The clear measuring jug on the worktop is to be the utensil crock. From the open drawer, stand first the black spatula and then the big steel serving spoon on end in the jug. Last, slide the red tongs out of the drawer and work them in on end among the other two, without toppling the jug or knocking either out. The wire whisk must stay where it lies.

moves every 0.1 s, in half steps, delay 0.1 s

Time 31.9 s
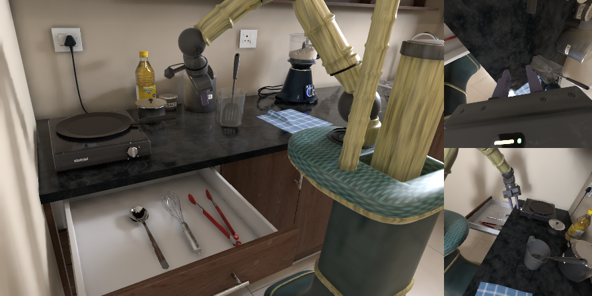C526 R483579500510585552462455581033e542487484

R473528407497528527500
R473528410496528526503
R473528410496528526500
R472530408496526526500
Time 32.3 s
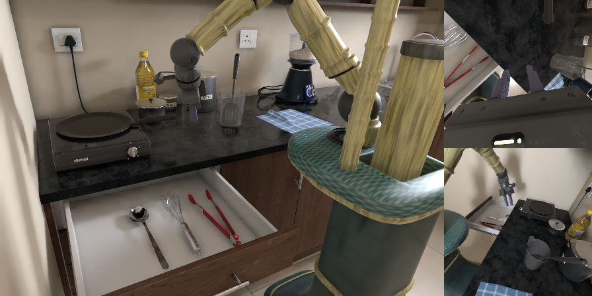C526 R477585480505587549490452587036e536491476

R472530408494526524500
R473530410494528524500
R475530414496528526500
R475532417494528524503
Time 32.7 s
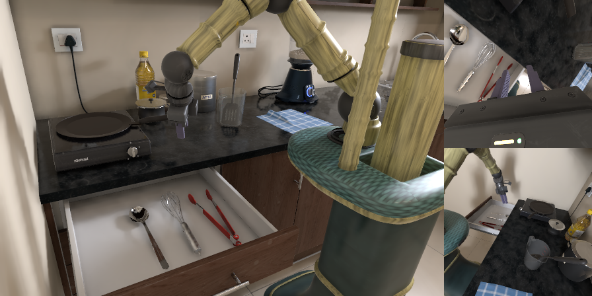C526 R472591462499589546513455588036e532495468

R475532419494528524500
R478534419494528524500
R478536425493528523500
R477536435491528522500
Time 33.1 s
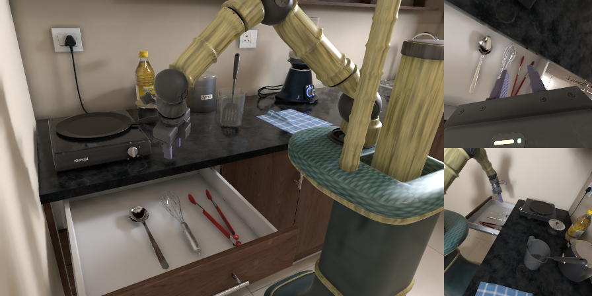C526 R467600442492590543543464583039e526503454

R479538439490528523500
R481540440490528523500e493528451
R482540442490528523500e493530451
R482540442490528523500e492532455
